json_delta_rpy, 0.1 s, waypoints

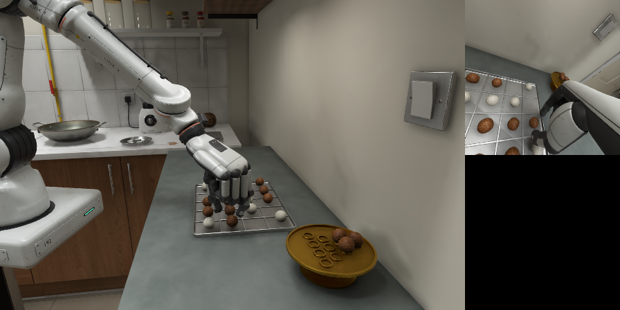R 604 75 58, 1 0 -100, 96 -28 1, 22, tips 21 36 177, 22 97 178, 9 62 105, -14 57 94, -30 56 85. Base. Camera 727 -586 397, -16 94 -29, 99 16 -2

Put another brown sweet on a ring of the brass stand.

{"arm": {"position": {"x": 3.6, "y": -1.9, "z": -14.3}, "rotation": {"roll": 0.0, "pitch": -0.1, "yaw": 0.0}, "thumb": {"thumb_x": 0.2, "thumb_y": -0.6, "thumb_z": 0.0}, "index": {"index_x": -0.5, "index_y": -0.1, "index_z": -0.2}, "middle": {"middle_x": 0.0, "middle_y": -0.8, "middle_z": -0.5}, "ring": {"ring_x": -0.1, "ring_y": 0.9, "ring_z": -0.9}, "little": {"little_x": 0.3, "little_y": 0.0, "little_z": 0.2}}, "base": {"forward": 0.6, "left": -0.1, "turn_left": 0.0}}
